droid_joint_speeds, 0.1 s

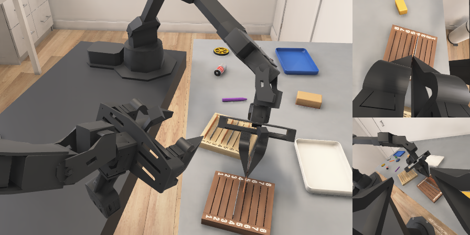R joints 55 -11 132 -16 -13 -158, 311 -95 250, 50 81 -31, 82 -56 -13, 66. L joints 42 38 74 37 50 108, 426 10 77, -5 -57 -82, -100 8 0, 0. Camera 394 -475 568, -18 78 -60, 97 23 0

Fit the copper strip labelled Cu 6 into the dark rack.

[0.00, 0.00, 0.00, 0.00, 0.00, 0.00, 0.00, 0.07, 0.19, -0.19, -0.03, -0.04, 0.10, 1.00]
